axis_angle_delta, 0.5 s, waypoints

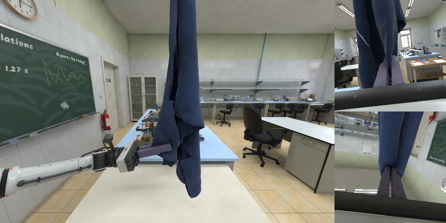R 541 -48 1700, 99 17 0, -17 99 0, 5. L 540 -2 1203, 3 -98 21, -100 -3 0, 7. Base. Head 0 12. Camera 163 0 1415, 98 0 -21, 0 -100 0

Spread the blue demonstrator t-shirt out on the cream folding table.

right position: 0.0 0.0 0.1; rotation: -0.03 -0.93 0.37 0.1; gripper: 0.3
left position: 0.0 0.0 0.0; rotation: -0.13 -0.14 0.98 0.1; gripper: 0.5
head: 0.0 0.1
